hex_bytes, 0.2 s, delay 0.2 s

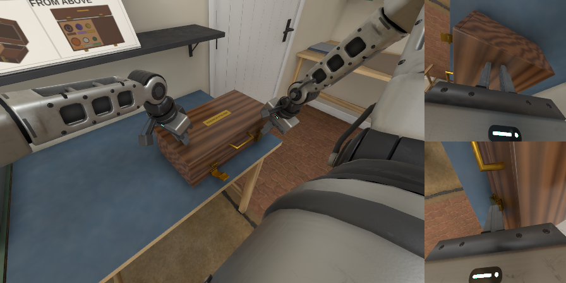R 199 410 472, -22 93 30, -58 -38 72, 0. L -94 356 369, 19 95 26, -80 0 59, 19. Base. Head -40 45. Camera 498, 0 71 71, 100 0 0

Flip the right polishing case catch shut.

81A7697AD7D381E7EBFEF7FF809801800800800D21805803805800800
